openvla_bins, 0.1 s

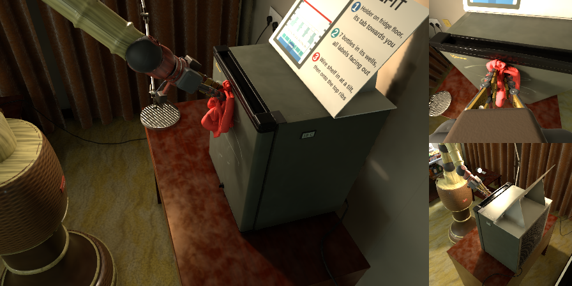R 13 -142 974, 62 21 76, 53 60 -60, 14. Base. Camera 1780, 5 -72 -69

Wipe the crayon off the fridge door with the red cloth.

123 115 141 128 128 128 16 128 128 128
